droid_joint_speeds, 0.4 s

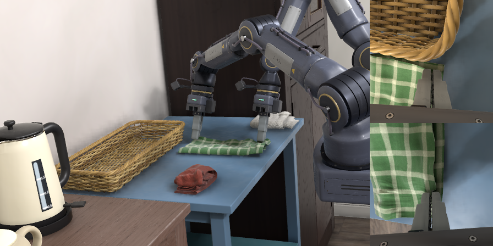R joints -6 30 2 129 -14 16 18, 367 -99 804, 11 31 -94, 5 -95 -31, 2. L joints -41 82 -14 41 -21 77 45, 575 -97 804, 11 31 -94, 5 -95 -31, 2. Torso joints 450. Base. Camera -159 1558 1337, 41 -88 -26, -91 -39 -10

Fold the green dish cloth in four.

[0.00, 0.01, 0.00, 0.00, 0.00, 0.00, 0.00, 0.80, 0.00, 0.00, 0.00, 0.01, 0.00, -0.01, -0.02, 0.80, 0.000, 0.000, 0.000, 0.000]
